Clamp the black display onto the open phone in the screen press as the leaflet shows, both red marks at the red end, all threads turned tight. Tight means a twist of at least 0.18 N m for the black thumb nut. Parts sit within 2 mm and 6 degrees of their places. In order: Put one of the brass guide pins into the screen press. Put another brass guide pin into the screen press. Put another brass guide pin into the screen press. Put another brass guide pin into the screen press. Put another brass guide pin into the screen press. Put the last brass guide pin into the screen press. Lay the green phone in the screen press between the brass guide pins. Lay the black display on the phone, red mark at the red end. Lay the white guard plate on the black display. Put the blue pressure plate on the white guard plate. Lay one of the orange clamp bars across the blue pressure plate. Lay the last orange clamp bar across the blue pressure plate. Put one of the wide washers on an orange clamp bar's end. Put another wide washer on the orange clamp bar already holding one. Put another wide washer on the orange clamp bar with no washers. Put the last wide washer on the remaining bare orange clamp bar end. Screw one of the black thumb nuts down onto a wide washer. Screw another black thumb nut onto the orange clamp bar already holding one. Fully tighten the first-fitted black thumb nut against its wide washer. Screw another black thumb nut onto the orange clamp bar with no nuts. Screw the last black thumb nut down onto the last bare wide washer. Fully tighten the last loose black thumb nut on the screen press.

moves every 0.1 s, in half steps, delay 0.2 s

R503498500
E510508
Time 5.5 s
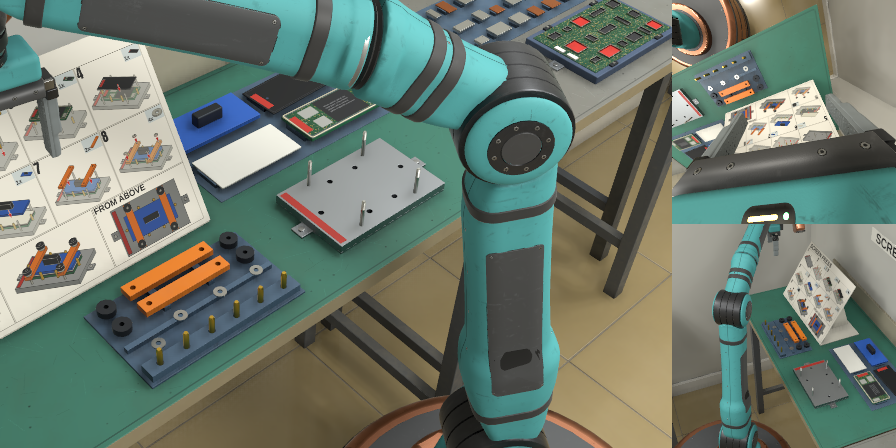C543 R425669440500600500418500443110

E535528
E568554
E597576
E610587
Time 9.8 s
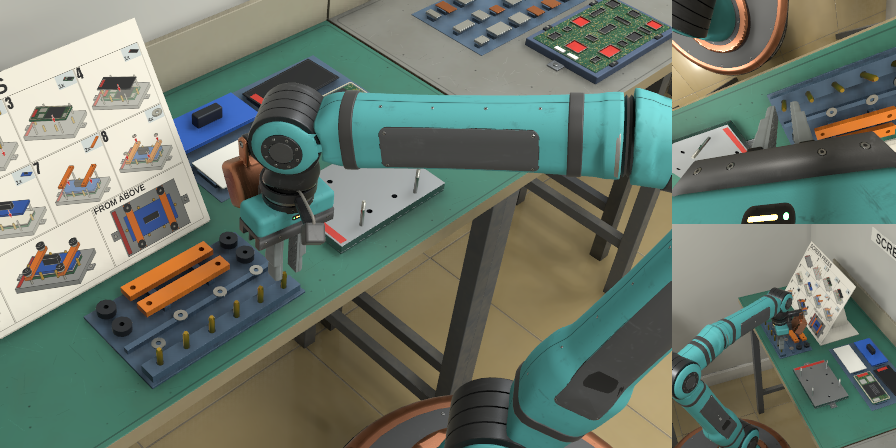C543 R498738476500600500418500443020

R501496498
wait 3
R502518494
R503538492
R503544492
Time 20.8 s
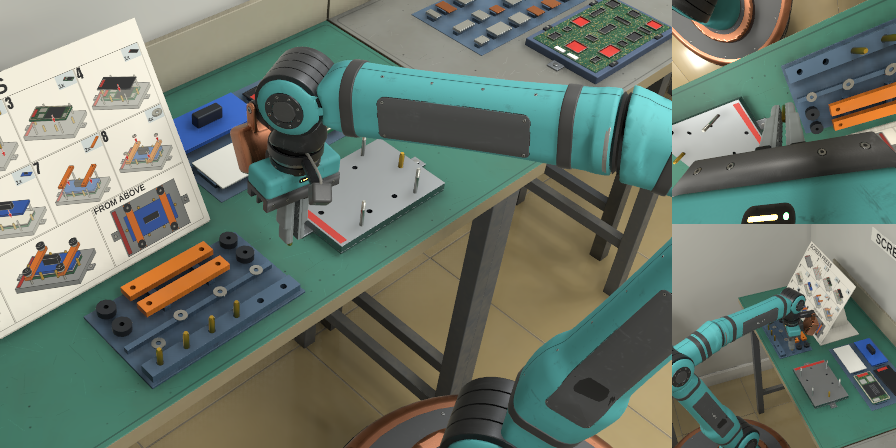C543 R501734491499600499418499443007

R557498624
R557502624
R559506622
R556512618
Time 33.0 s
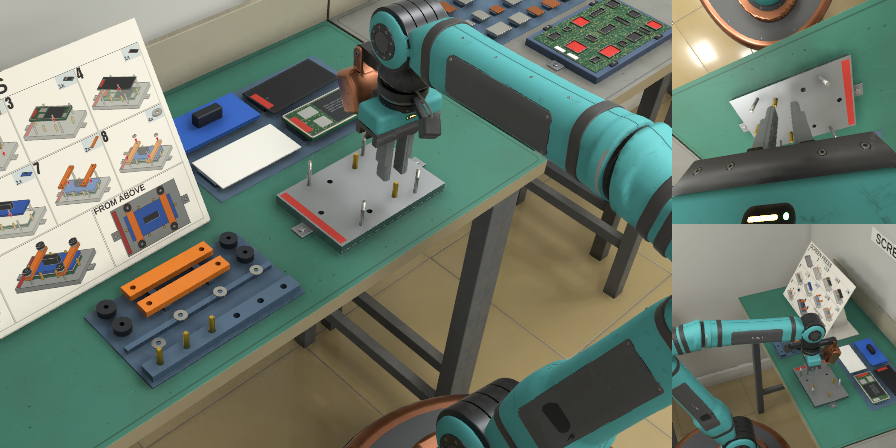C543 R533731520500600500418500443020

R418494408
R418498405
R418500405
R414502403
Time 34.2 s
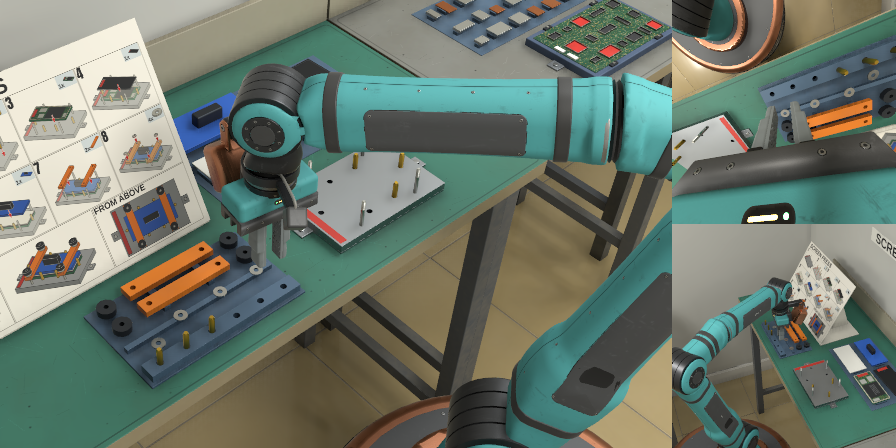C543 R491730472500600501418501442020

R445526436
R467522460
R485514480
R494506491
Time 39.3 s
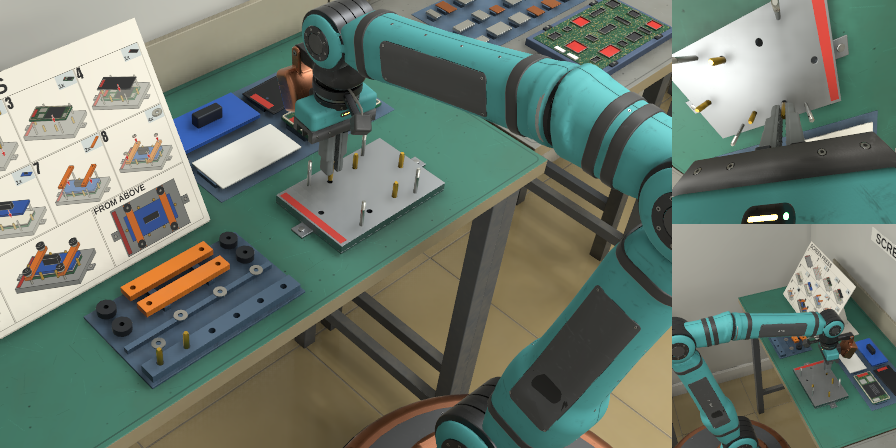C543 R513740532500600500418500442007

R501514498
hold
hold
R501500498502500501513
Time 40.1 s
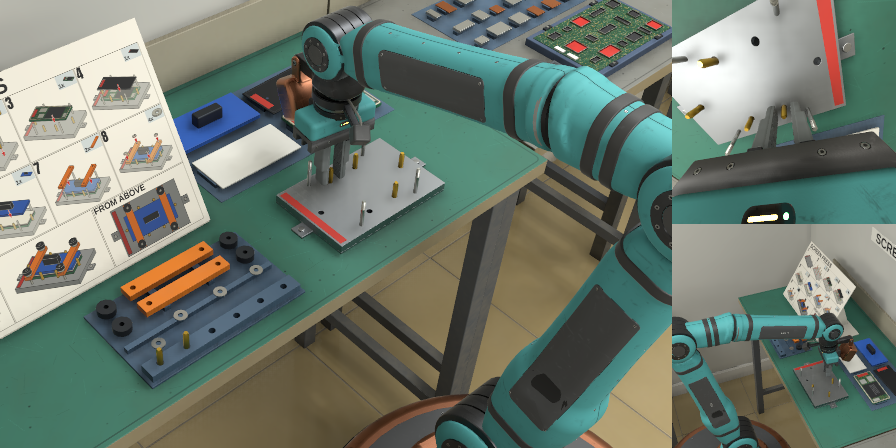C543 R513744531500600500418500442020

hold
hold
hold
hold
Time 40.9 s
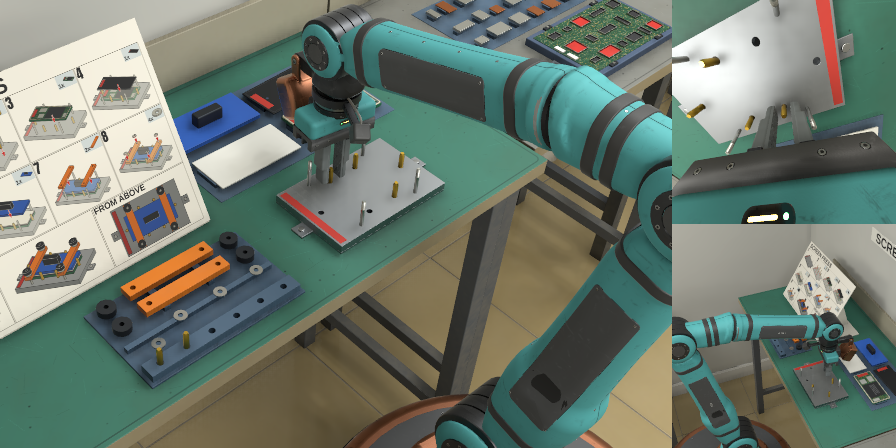C543 R513742531500600500418500442020

R476436454
R461456424
R448474400
R440484387
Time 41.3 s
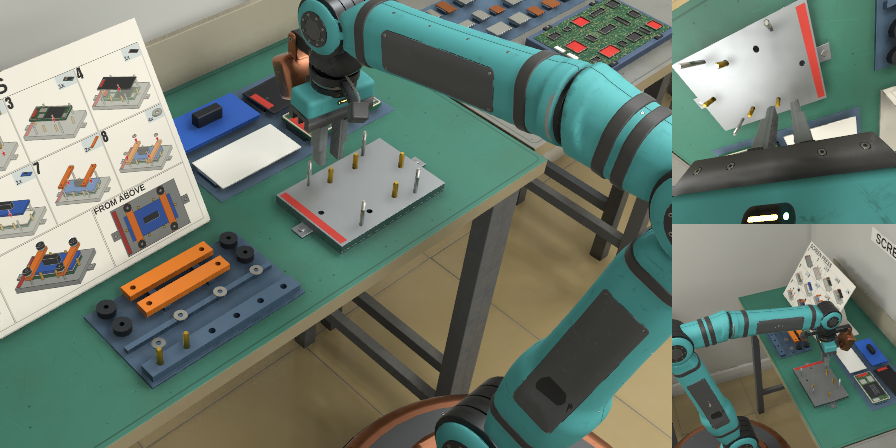C543 R511731527500600501418500443020

R439490381
R439496379
R437498377
R437500377
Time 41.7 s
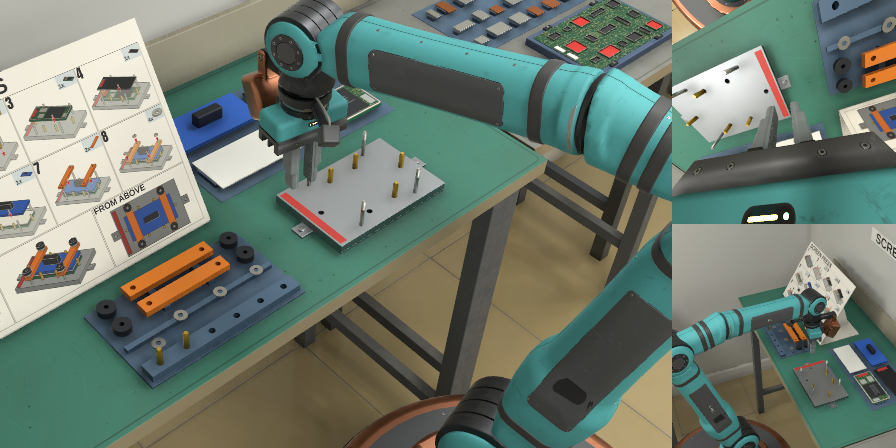C543 R501729509500600501418501442020

R436502379
R436504379
R436506379
R437508377
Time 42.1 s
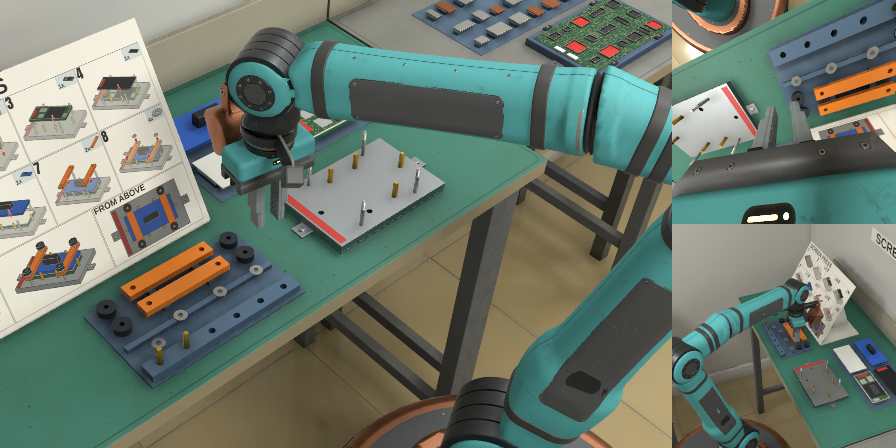C543 R490729489500600501418501442020

R437512377
R439514378
R438518383
R444520392
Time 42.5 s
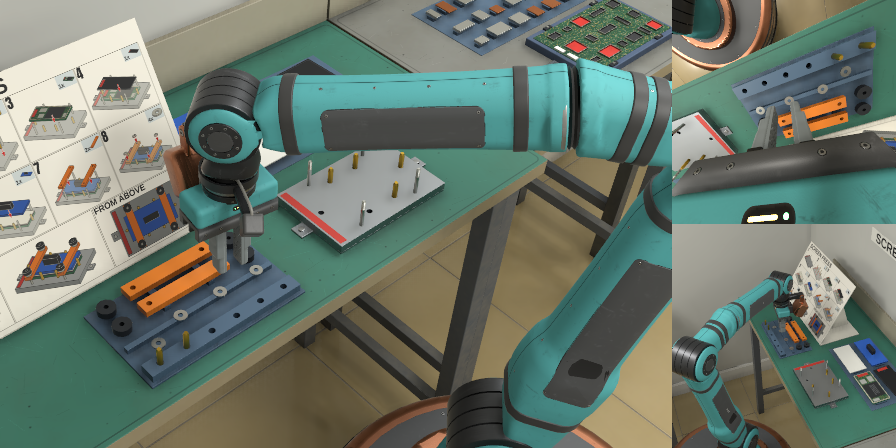C543 R479730468500600501418501442020

R456526413
R468526438
R483518466
hold
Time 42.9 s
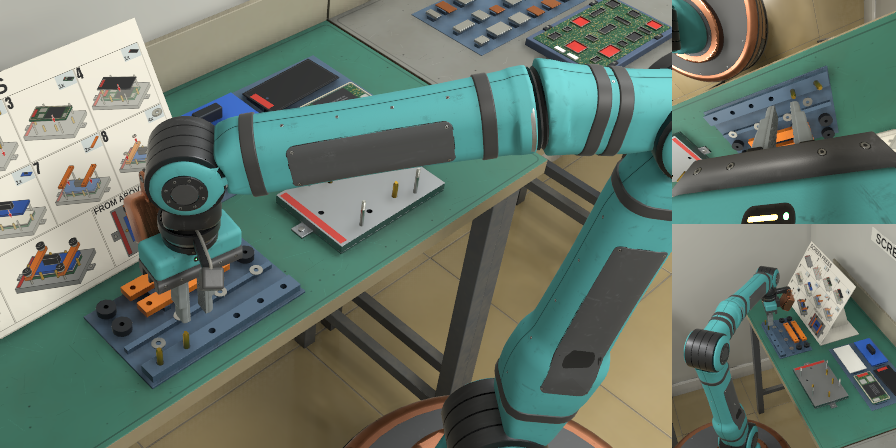C543 R470734452500600501418501442020

R499502494
hold
hold
R502518501
R502536504
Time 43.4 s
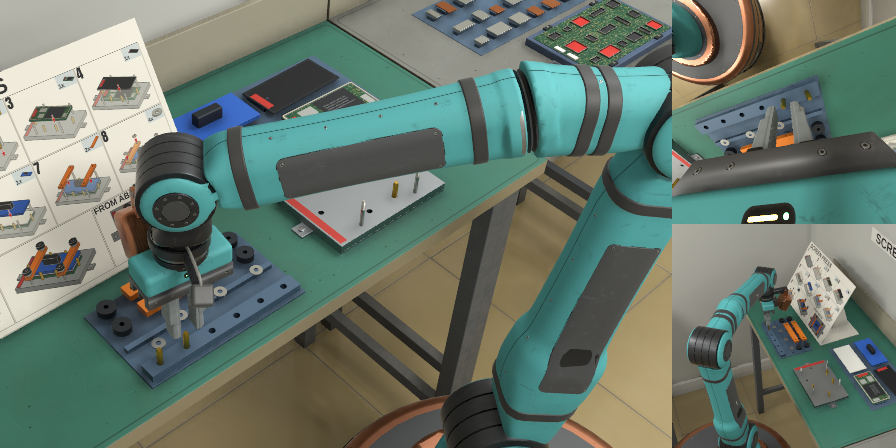C543 R468736449500600500418500442020

R502542504
R502536504
R502520501
hold
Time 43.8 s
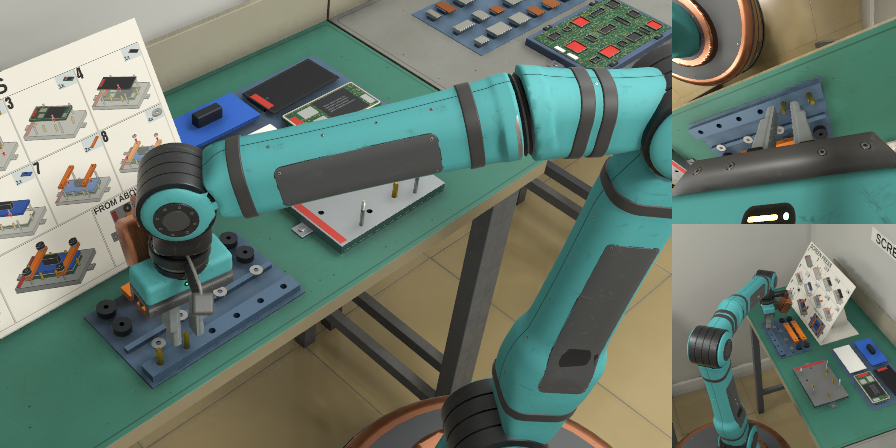C543 R468741449500600500418500442020

hold
R503498500500500500480
hold
hold
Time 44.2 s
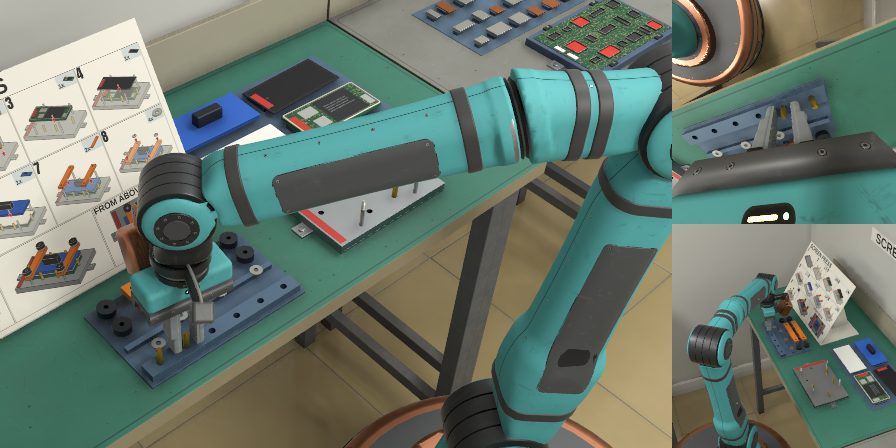C543 R468744449500600500418500442020

hold
R501498498
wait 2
R503478500
R505460503
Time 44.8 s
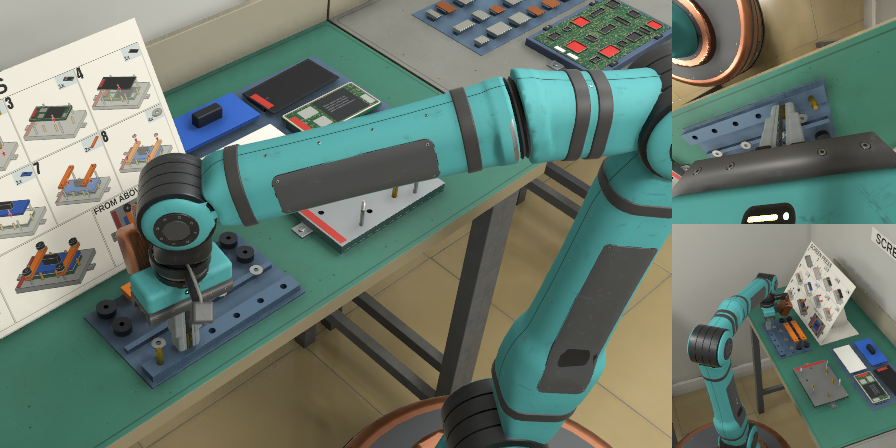C543 R468744449500600500418500442007

R521442519
R540438543
R562442568
R576452583
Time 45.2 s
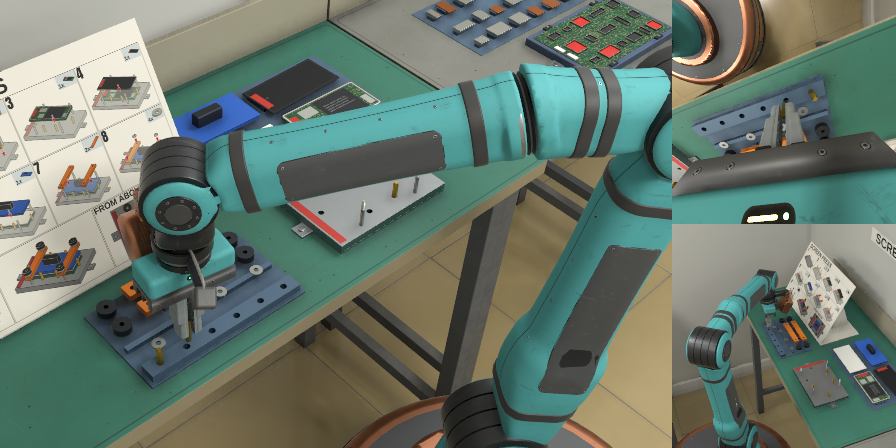C543 R470737451500600500418500442007

R585464592
R590470595
R590476598
R590480598
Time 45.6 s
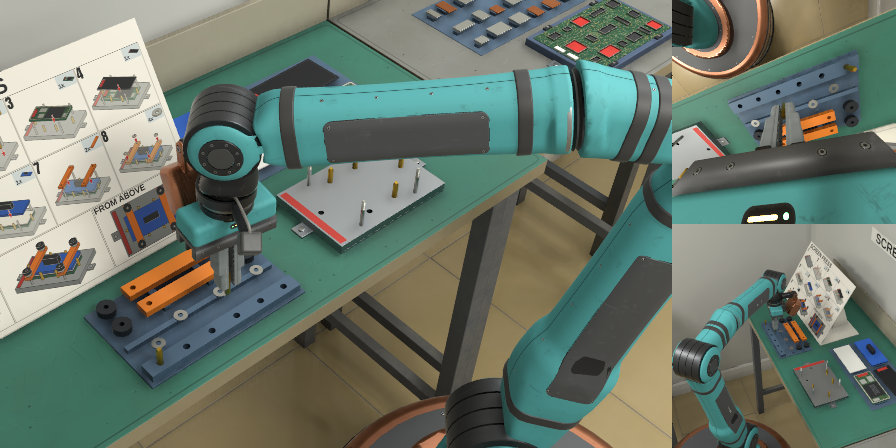C543 R482730465500600499418499443007

R589484599
R590486598
R592488599
R592492599
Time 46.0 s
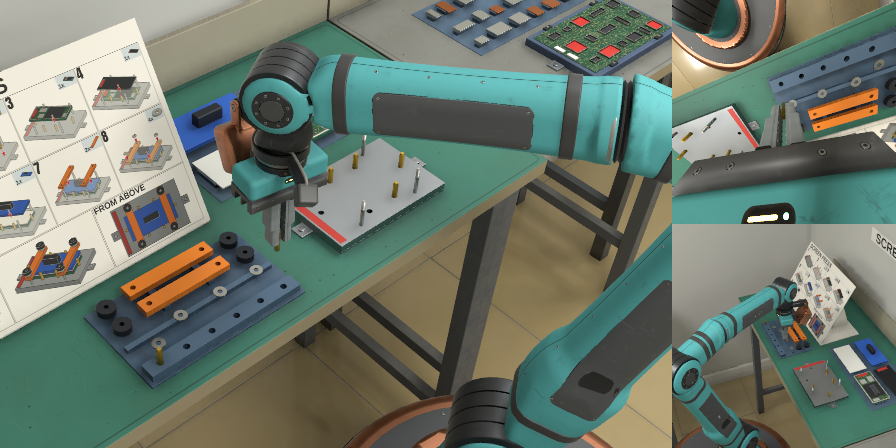C543 R497726482500600499418499443007

R589496599
R587500598
R586506597
R584512593
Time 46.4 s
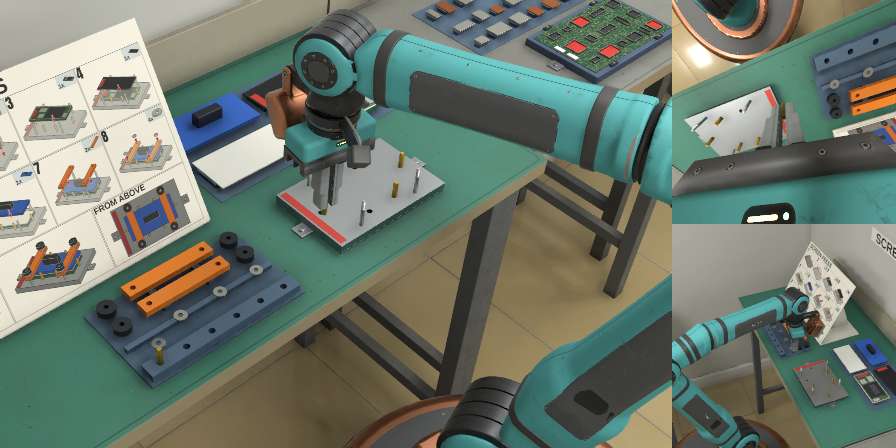C543 R512725498499600499418499443007

R568530577
R551550556
R529560532
R514556515
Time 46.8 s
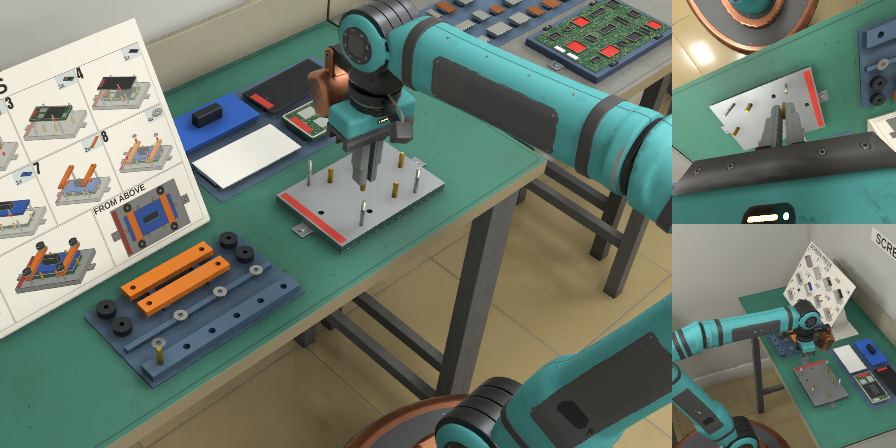C543 R525728513499600500418499443007

R504538505
R502520501
hold
hold
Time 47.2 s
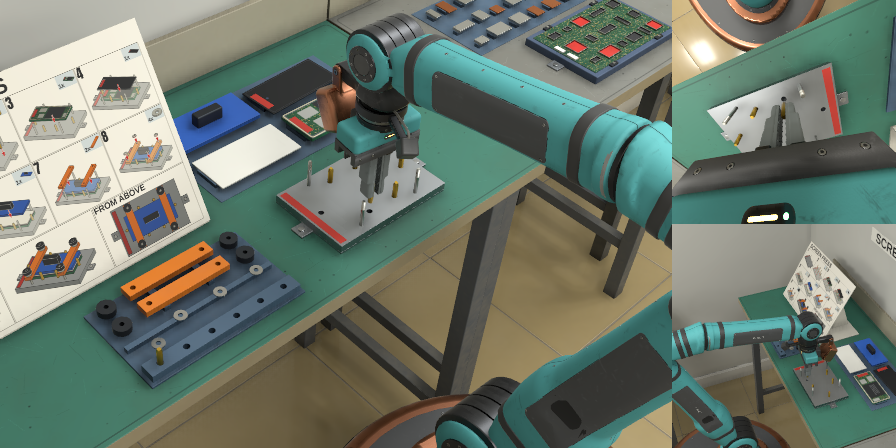C543 R527737516500600500418500442007

hold
R501506498
R501516498
R501524498
R500526500
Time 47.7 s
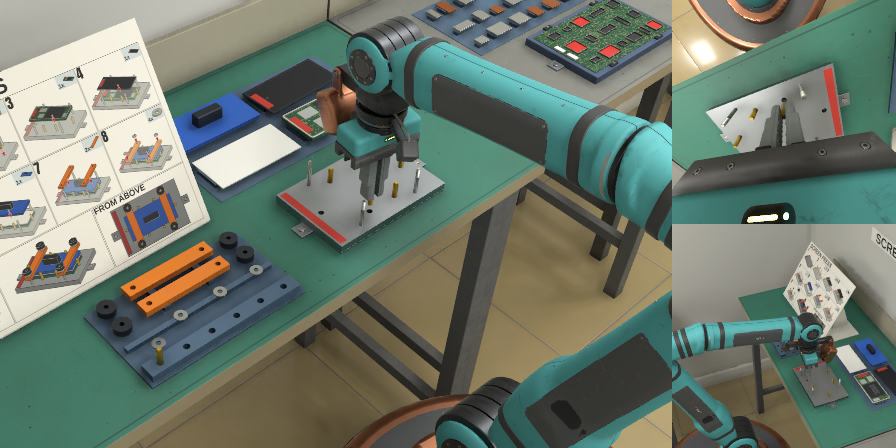C543 R527738516500600500418500442007

R501524498
R501520498
hold
R500504500
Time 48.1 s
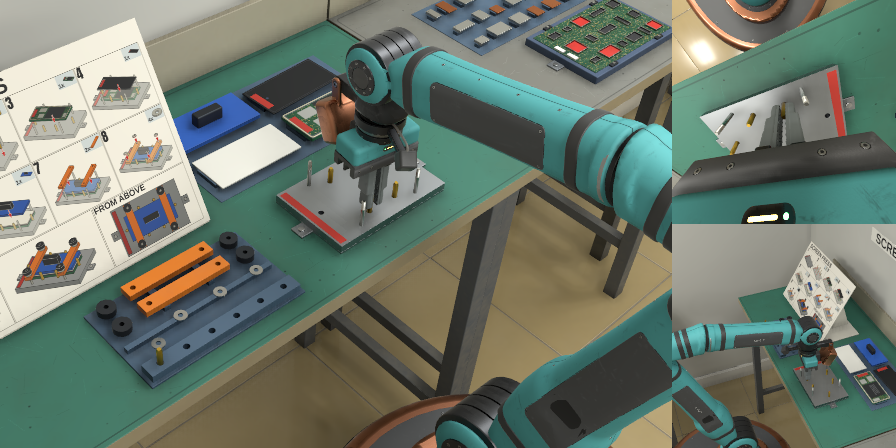C543 R528742516500600500418500442007

hold
hold
R501500498500500500513
hold
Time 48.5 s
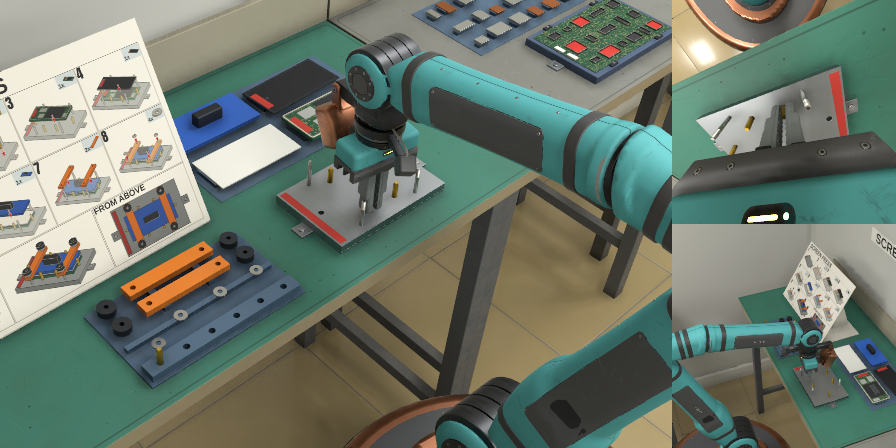C543 R527744516500600500418500442007

hold
hold
hold
R500498500
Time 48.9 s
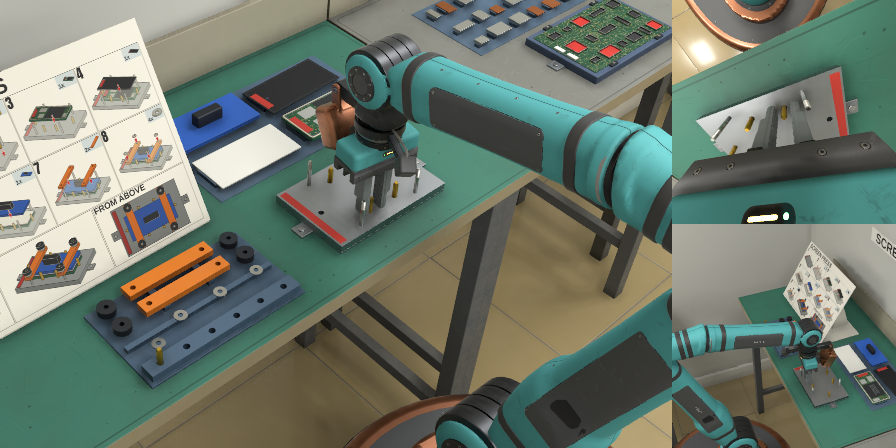C543 R528744516500600500418500442020

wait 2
R501478498
R500456497
R494434491
R484426481
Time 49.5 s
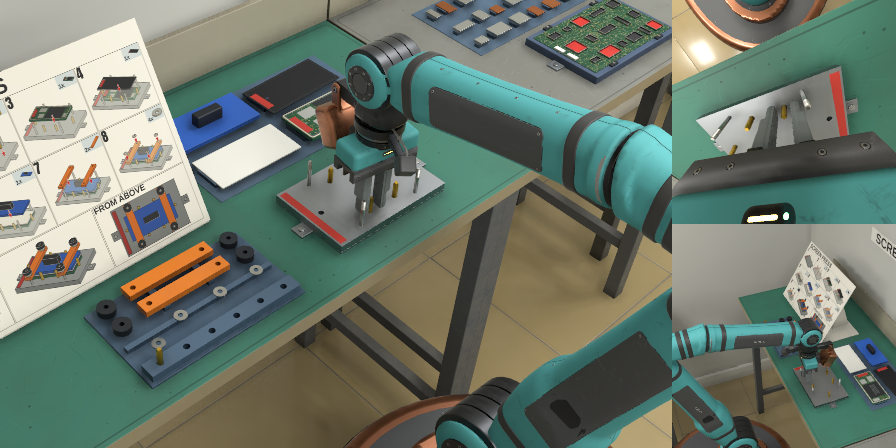C543 R528743516500600500418500442020

R461438455
R439458430
R423476411
R418486405
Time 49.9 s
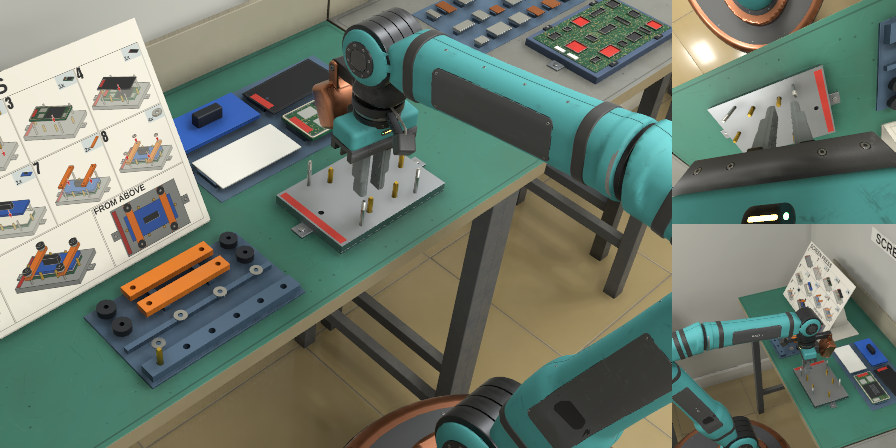C543 R525732513500600500418500443020

R414492403
R411496400
R409498396
R407500395
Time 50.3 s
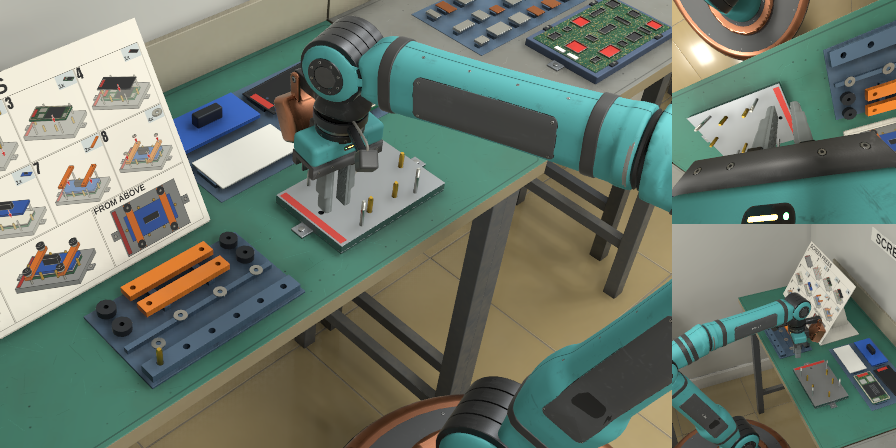C543 R512729498501600501418501442020

R407502393
R405504391
R405506391
R405510391
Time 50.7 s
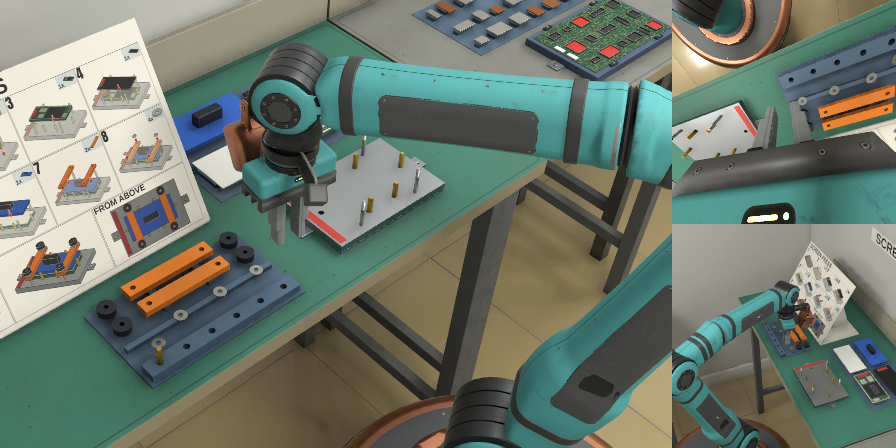C543 R496729481501600501418501442020

R405510391
R405514391
R409516394
R412522399
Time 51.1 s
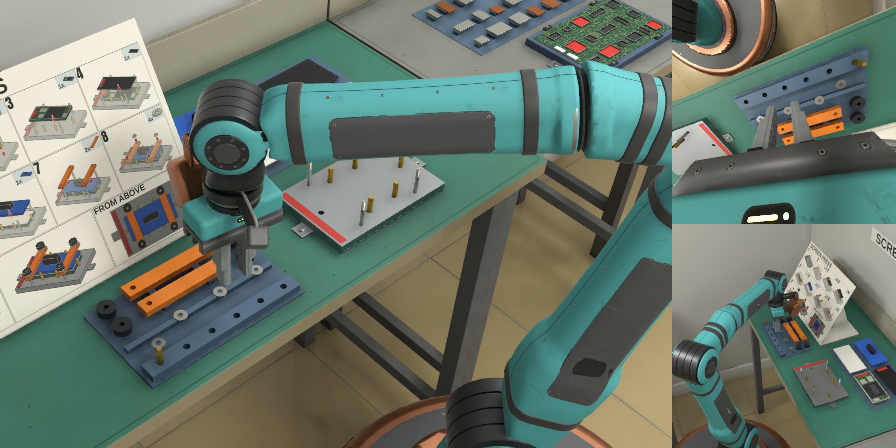C543 R480730463501600501418501442020

R428524415
R445528436
R468520462
R484512481
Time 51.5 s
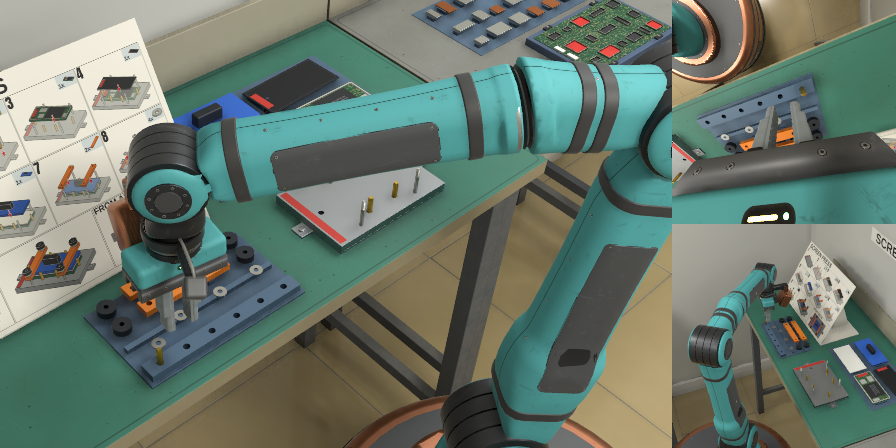C543 R465733447501600501418501442020

hold
R501500498
hold
hold
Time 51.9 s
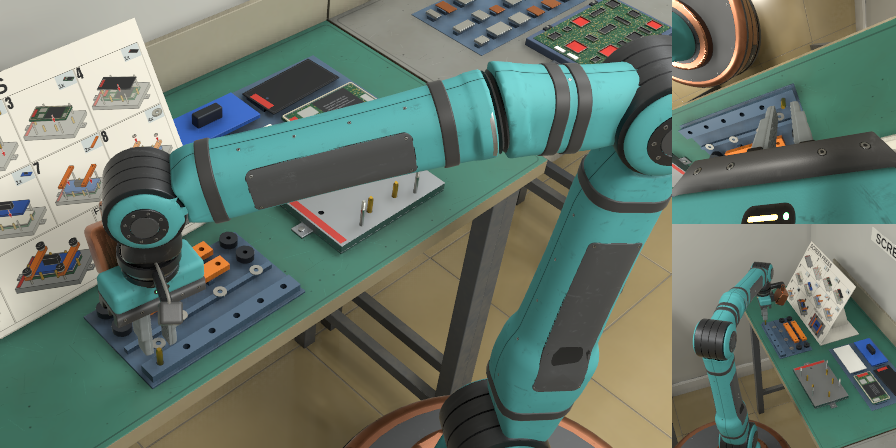C543 R461736442500600500418501442020

hold
hold
hold
R504498501
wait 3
R502516501
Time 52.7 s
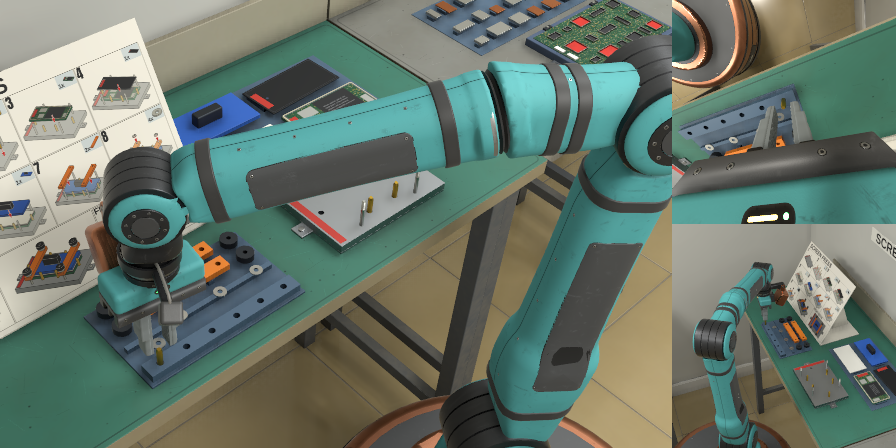C543 R461736442500600500418500442020

R502534504
R502542504
R503536502
hold
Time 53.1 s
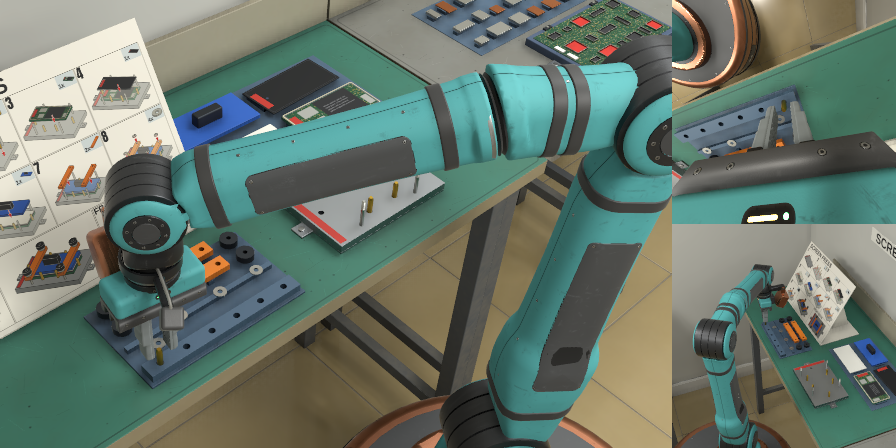C543 R461740442500600500418500442020

R503508500
hold
R503498500500500500480
hold
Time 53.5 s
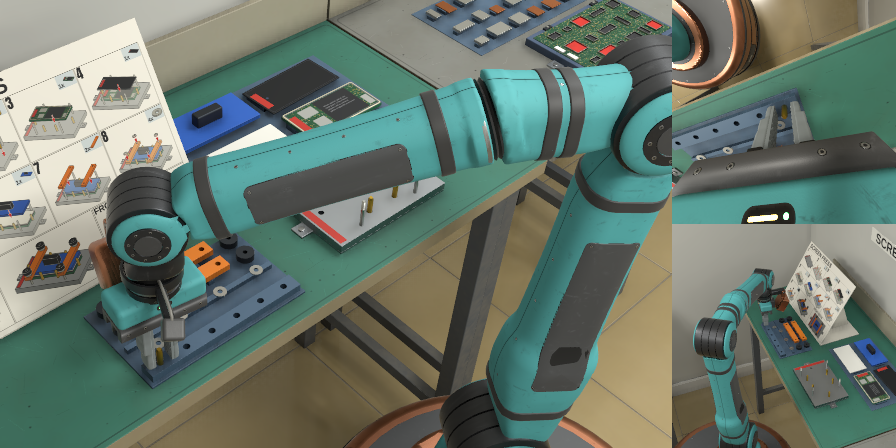C543 R461743443500600500418500442020

hold
hold
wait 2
R502480501
R505462503
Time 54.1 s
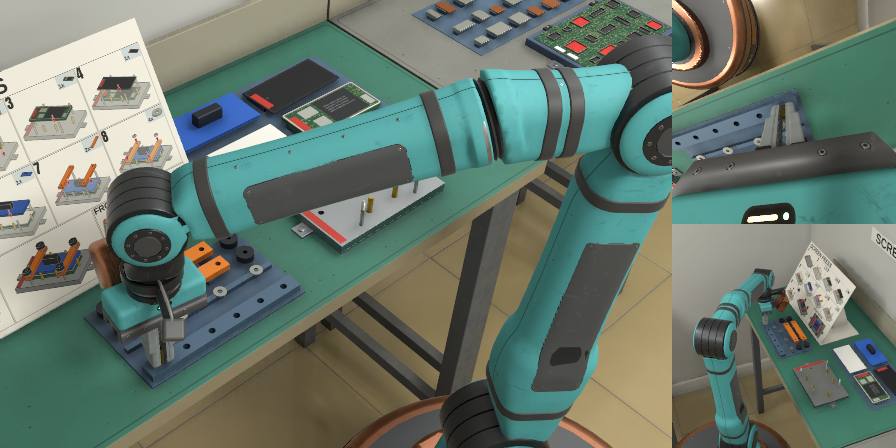C543 R461744443500600500418500442007

R518452523
R537452548
R555462575
R566470593
